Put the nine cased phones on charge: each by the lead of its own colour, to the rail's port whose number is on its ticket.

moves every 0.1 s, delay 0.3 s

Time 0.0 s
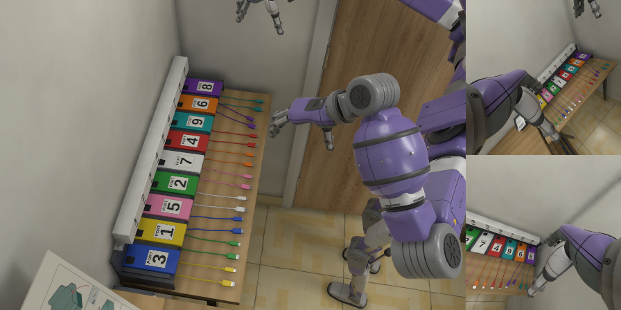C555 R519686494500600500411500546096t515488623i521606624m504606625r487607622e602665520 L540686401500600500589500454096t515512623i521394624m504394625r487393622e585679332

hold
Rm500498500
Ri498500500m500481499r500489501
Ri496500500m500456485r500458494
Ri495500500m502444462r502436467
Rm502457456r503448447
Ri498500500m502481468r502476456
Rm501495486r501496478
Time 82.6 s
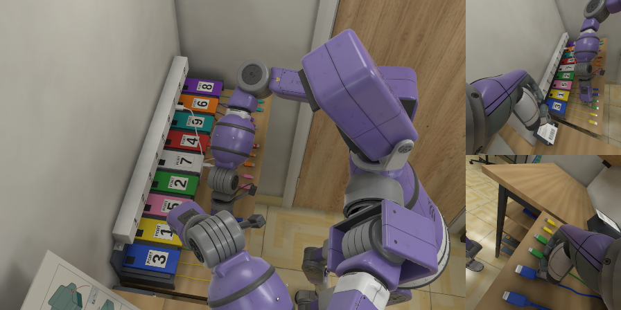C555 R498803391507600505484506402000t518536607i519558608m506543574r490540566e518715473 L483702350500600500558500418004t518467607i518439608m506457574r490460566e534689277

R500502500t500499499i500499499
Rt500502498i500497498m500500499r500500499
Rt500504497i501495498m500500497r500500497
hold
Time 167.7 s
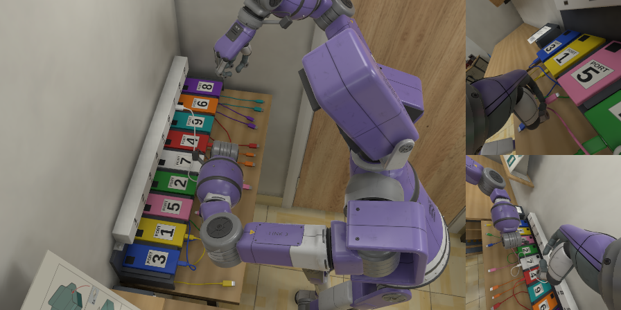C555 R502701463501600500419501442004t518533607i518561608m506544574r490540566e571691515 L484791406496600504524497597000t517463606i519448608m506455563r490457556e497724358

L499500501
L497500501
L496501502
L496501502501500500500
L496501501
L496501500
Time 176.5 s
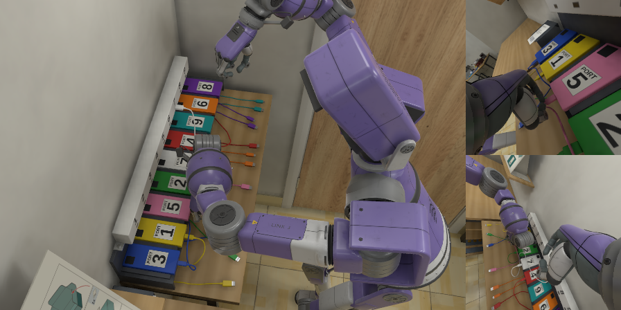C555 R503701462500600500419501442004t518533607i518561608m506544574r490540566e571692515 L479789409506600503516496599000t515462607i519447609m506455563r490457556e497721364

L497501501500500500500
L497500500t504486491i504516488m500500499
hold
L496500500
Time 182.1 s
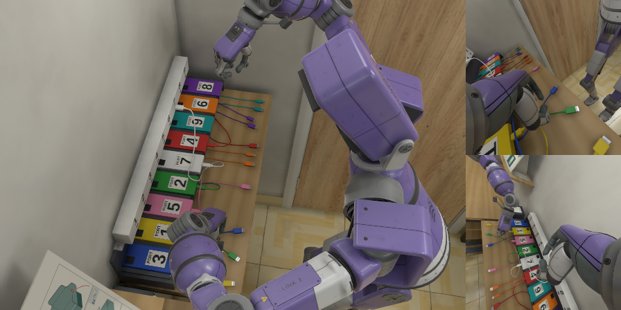C555 R502701463501600500418501442004t518533607i518561608m506544574r490540566e571692515 L492787388511599490459495409005t518467607i518439608m506456574r490460566e502712309

L499507500
L500504500
hold
hold
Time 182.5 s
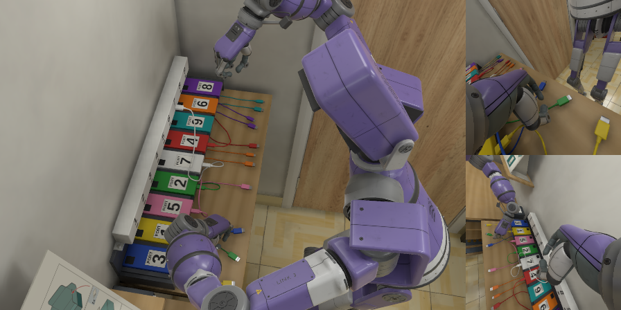C555 R502701463501600500419501442004t518533607i518561608m506544574r490540566e571692515 L493795387509599487442495419005t518467607i518439608m506456574r490460566e500716315

hold
L501501499
L502502498
L505504495501499500500
L508507493501499501500
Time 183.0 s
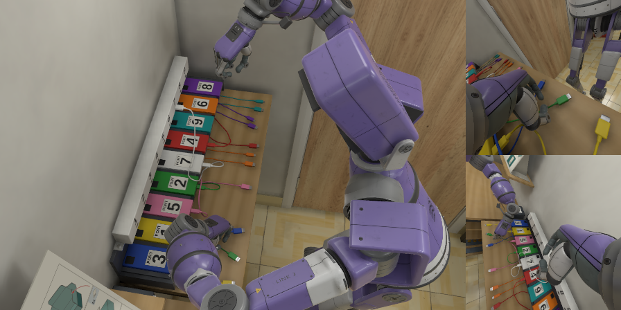C555 R502701463501600500419501442004t518533607i518561608m506544574r490540566e571692515 L493796387509599487441495419005t518467607i518439608m506456574r490460566e500717315

L509509493
L507509494
L504509497
L502509499500499500500
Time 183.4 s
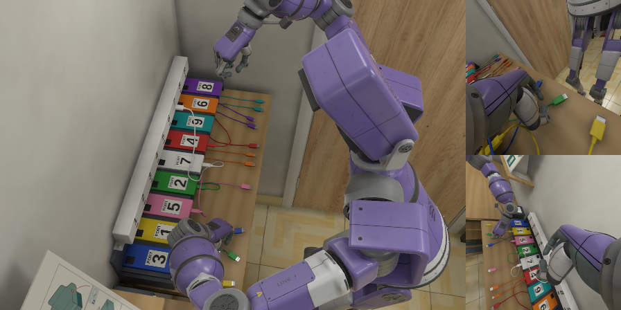C555 R502701463501600500419501442004t518533607i518561608m506544574r490540566e571692515 L496799384508599488442495419005t518467607i518439608m506456574r490460566e502718312

L501507500
L500504500
hold
hold
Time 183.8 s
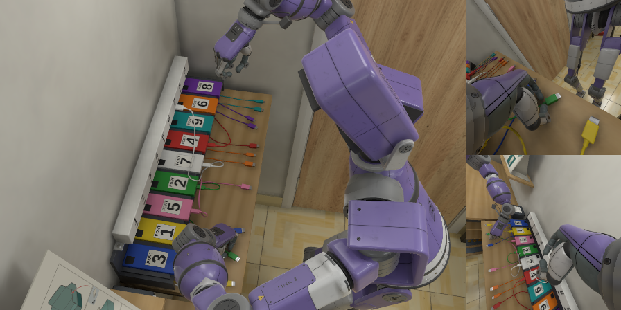C555 R502701463501600500418501442004t518533607i518561608m506544574r490540566e571692515 L498802383508599488443495418005t518467607i518439608m506456574r490460566e502720311

Lt500498500i500503500
Lt500495500i501505500
hold
L500501500i501505500
Li500505500
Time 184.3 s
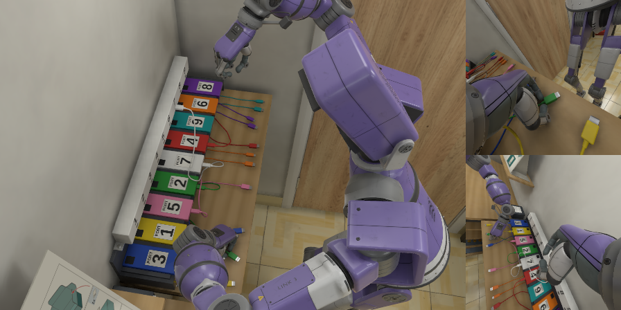C555 R502701463501600500419501442004t518533607i518561608m506544574r490540566e571692515 L497803383508599488443495418002t518466607i518441608m506456574r490460566e502720311

L500501500i500505500
L500502499t500502499i500501499
Lt500497498i501504498m500500499r500500499
Lt500493496i501507496m500500497r500500497
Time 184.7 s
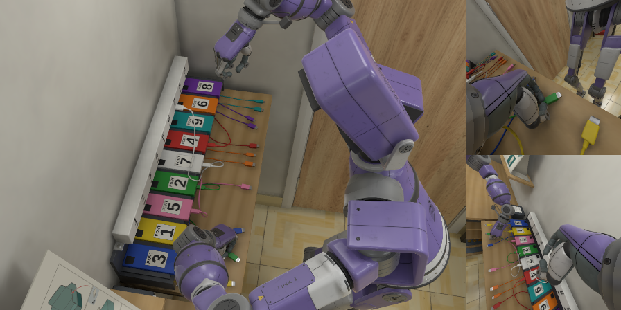C555 R502701463501600500419501442004t518533607i518561608m506544574r490540566e571692515 L497803383508599488443495418000t518463607i519446608m506456574r490460566e502720311

Li501507497
L500501500t501494498i501505498m500500497r500500497
Lt501497499i501503499m500500497r500500497
Lm500500497
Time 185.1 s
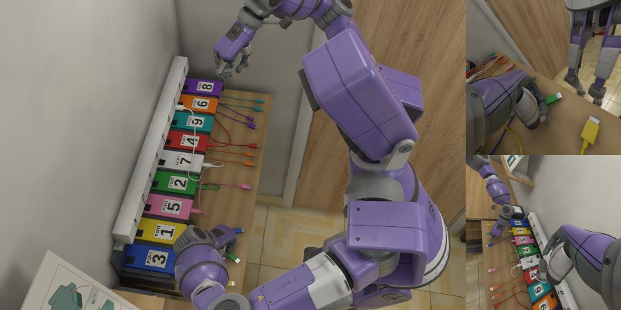C555 R502701463501600500419501442004t518533607i518561608m506544574r490540566e571692515 L497803383508599488443495418000t517463606i519448607m507456572r490460564e502720311

L500502500m500500497r500499498
hold
hold
hold
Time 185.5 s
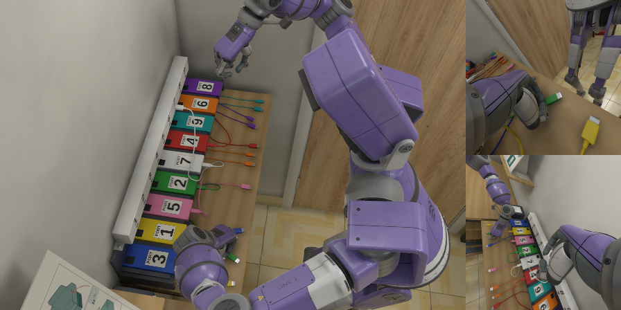C555 R502701463501600500419501442004t518533607i518561608m506544574r490540566e571692515 L497803383508599488443495418000t518463606i520448607m507456568r490459560e502721312

hold
L500500500m500500501r500500501
L501499499
L501495499t500496498m500500502
L500490500i500504498r500500501
L499484501501497500500
L498479501500493500500
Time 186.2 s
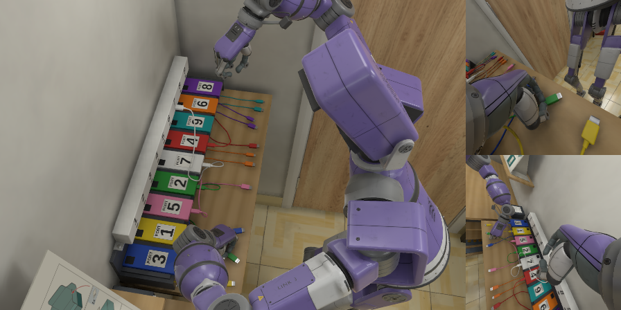C555 R502701463501600500418501442004t518533607i518561608m506544574r490540566e571692515 L498803383508599488443495418000t518463606i520448608m507456568r490459561e502720311

L495474501500487500500
L493471503500480500500e505481485
L492470503500475499500e507479483
L491469504501471499500e509478482
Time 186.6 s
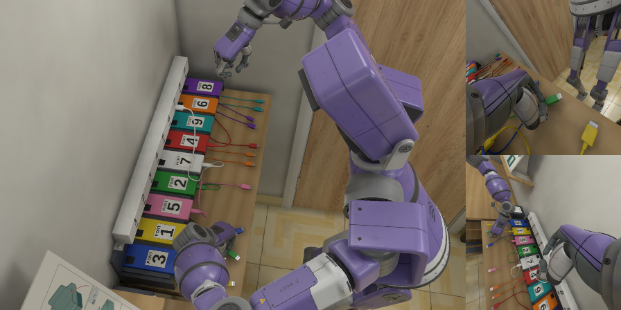C555 R502701463501600500419501442004t518533607i518561608m506544574r490540566e571692515 L497797383508599489447495415000t517463606i519448608m507456569r490459561e503717309

L490468504501470500500
L490468504500470500500
L491469504500469499500
L490470505501469499500
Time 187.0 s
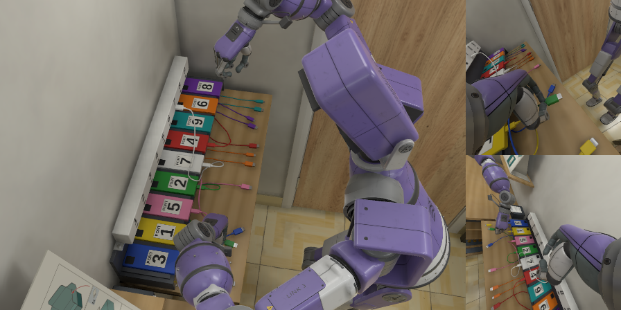C555 R502701463501600500419501442004t518533607i518561608m506544574r490540566e571692515 L494784385512599493480495402000t517463606i519448608m507456569r490459561e506708302

L490475504501469500500
L489481504500469500500t501494497i501505497
L488488505500469500500
L488494505500469500500e496497505
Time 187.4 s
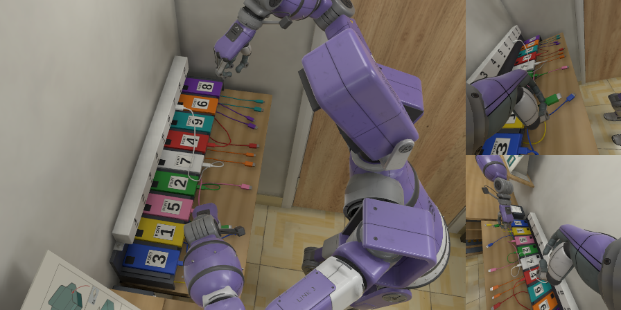C555 R502701463501600500419501442004t518533607i518561608m506544574r490540566e571692515 L489770387514599500526496403000t517463606i519448608m507456569r490459561e509699296

L488498505501468500500t501493496i501507496m500500499r500500499e494501507
L488500505501468500500e491505512
L489500505501468500500t501491496i501508496m500500498r500499498e489506514
L491500505500468500500e486505519
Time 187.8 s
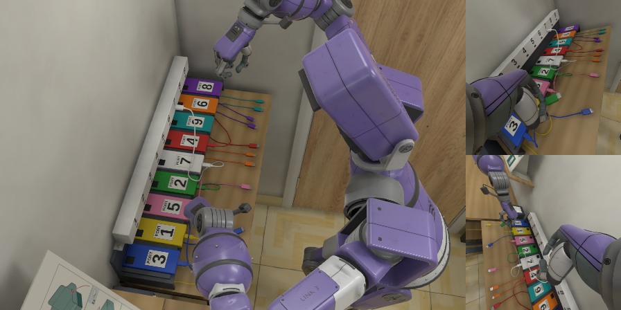C555 R502701463501600500418501442004t518533607i518561608m506544574r490540566e571692515 L484764389512599507570496429000t517463606i519448608m507456569r490459561e509696297

L494500504500469500500t501490495i502509495m500500498r500499498e486504522
L497500504500469500500t501489494i502510494e485504525
L497500504500469501500e485503529
L498501504500468500500t502488493i503511492m500499498r500500499e485504532
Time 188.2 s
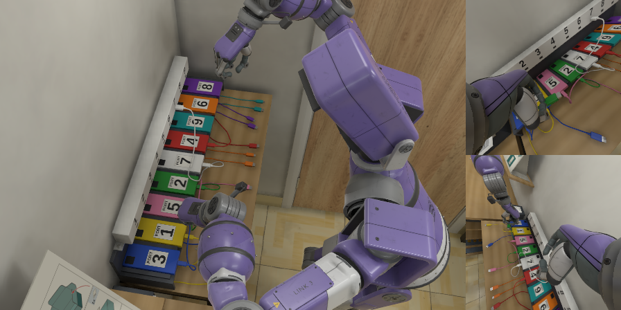C555 R502701463501600500419501442004t518533607i518561608m506544574r490540566e571692515 L479764392508599512595496469000t517462607i519448608m507456567r490458559e503698305

L497500504500469500500e487503533
L496502504499469500500t502486492i502512491r500500499e487505534
L494502505499469500500e489507535
L493503505500469500500i503513491m500500499r500499499e491508533
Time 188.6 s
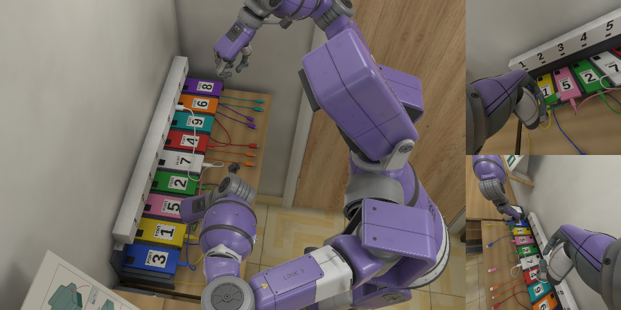C555 R502701463500600500418501442004t518533607i518561608m506544574r490540566e571691515 L478764393502599515600497509000t517462606i519448608m507456566r490458558e499699314

L492502505500469501500e493508533
L492504505499469500500e494503533
L492502506499469500500e496490535
L492502505500469500500t502485491i503514490m500500499r499500499e498482535
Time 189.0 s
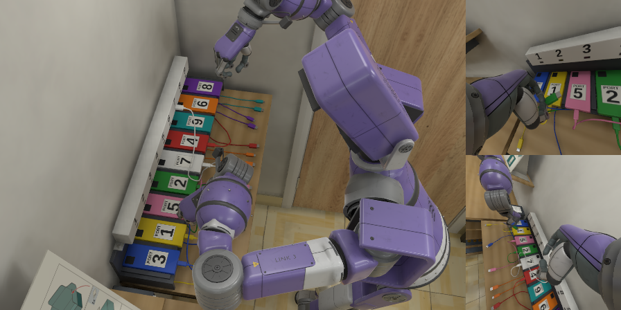C555 R502701463500600500418501442004t518533607i518561608m506544574r490540566e571692515 L475764395495599514585497553000t517462606i520448608m507455564r490458557e494702328

L490502505500470501500e500486532
L488502505500472500500e501498527
L485502505500476500500e501506522
L483504504500481500500
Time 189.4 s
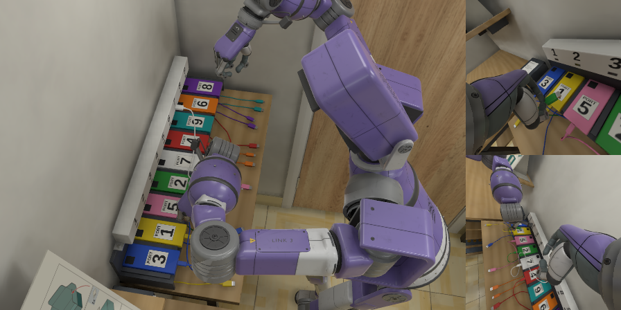C555 R502701463501600500418501442004t518533607i518561608m506544574r490540566e571692515 L471766397489599509547497588000t517462606i519448608m507455563r490457556e493698346

L483504503499486500500
L484502503500490501500
L488502502500494501500
L492501502500497500500
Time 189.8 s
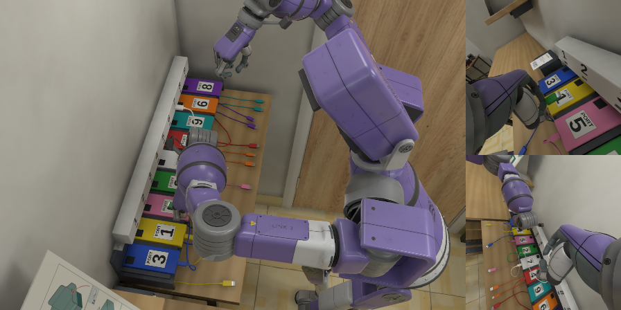C555 R502701463501600500418501442004t518533607i518561608m506544574r490540566e571692515 L465767399487599504516498599000t517462606i519448608m507455563r489457556e493701355

L496501501500498500500t502487493i502512492
Lt502491496i502509495
Lt501493496i501507495
hold
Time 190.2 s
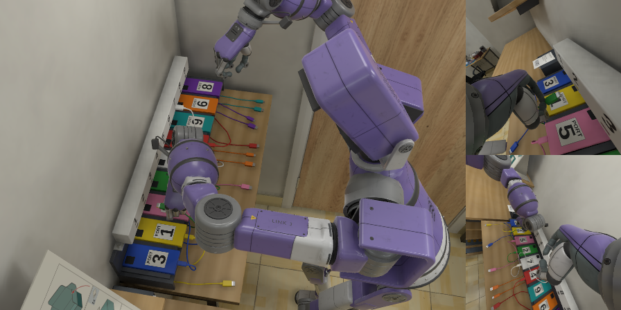C555 R502701463501600500419501442004t518533607i518561608m506544574r490540566e571692515 L460768400486599503507498600000t517462606i519448608m507455563r489457556e494703357

hold
hold
L499499500499501500500
L498498500498502499500
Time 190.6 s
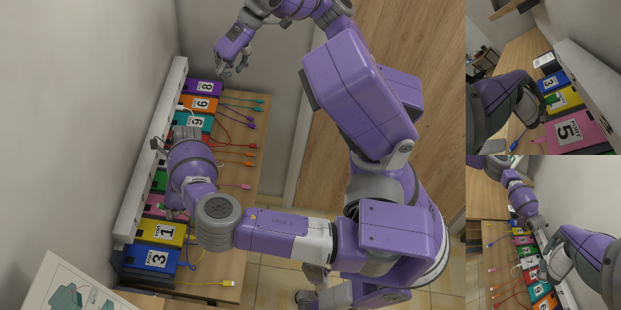C555 R502701463501600500419501442004t518533607i518561608m506544574r490540566e571692515 L460768400486599503506498600000t517462607i519448608m507455563r489457556e494703358

L494498501497502499500
L490497502496502499500
L488498502
L488499502
